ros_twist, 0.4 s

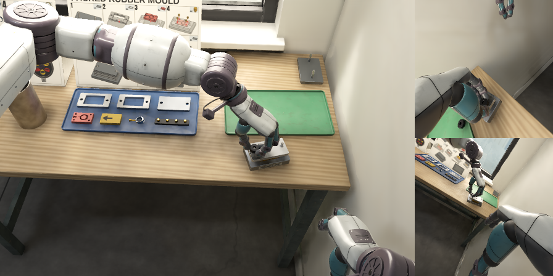R 738 198 174, 0 0 -100, 14 99 0, 119, tips 21 -14 152, 30 130 154, 6 130 155. L 637 559 66, -1 0 -100, -95 32 1, 15, tips 21 -41 152, 33 -76 154, 9 -77 154. Base. Camera 475 -55 916, 3 61 -79, 100 -4 1

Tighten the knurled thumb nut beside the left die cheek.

right_twist: {linear: {x: 0.000, y: 0.000, z: 0.000}, angular: {x: 0.00, y: 0.00, z: 0.00}}
right_gripper: {position: 0.119}
right_thumb: {thumb_x: 0.000, thumb_y: 0.000, thumb_z: 0.000}
right_index: {index_x: 0.000, index_y: 0.000, index_z: 0.000}
right_middle: {middle_x: 0.000, middle_y: 0.000, middle_z: 0.000}
left_twist: {linear: {x: 0.001, y: 0.002, z: -0.002}, angular: {x: 0.00, y: 0.01, z: -1.30}}
left_gripper: {position: 0.000}
left_thumb: {thumb_x: 0.000, thumb_y: 0.000, thumb_z: 0.000}
left_index: {index_x: 0.000, index_y: 0.000, index_z: 0.000}
left_middle: {middle_x: 0.000, middle_y: 0.000, middle_z: 0.000}
cmd_vel: {linear: {x: 0.000, y: 0.000}, angular: {z: 0.000}}
